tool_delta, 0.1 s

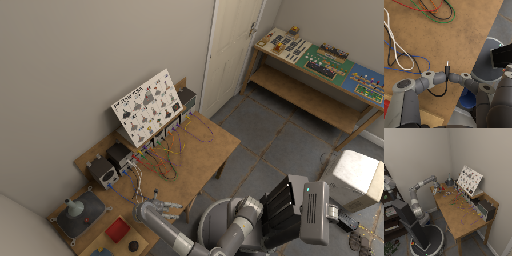R -99 1335 406, 18 90 39, 96 -7 -28, 4, tips 0 -16 158, 30 126 156, 0 11 160, -30 126 155. Camera 1460, 6 81 59, 100 -7 0

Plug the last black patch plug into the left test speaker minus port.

R485473486513504478496t500522484i500500500m500466472r500500500
